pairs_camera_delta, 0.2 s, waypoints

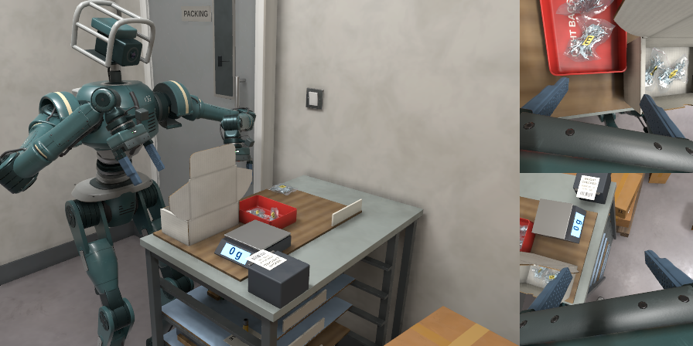R -285 -1 1136, 47 87 15, -27 30 -91, 110. L -87 31 1574, 6 100 -2, -84 4 -54, 108. Base. Camera 664, 2 -95 -32

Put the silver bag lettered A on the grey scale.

R: position x=+0 y=+0 z=+0 | L: position x=+18 y=-1 z=+18 rotation rx=+2.4 ry=-9.4 rz=-3.4 | base forward=+0 left=+0 turn_left=+0.0
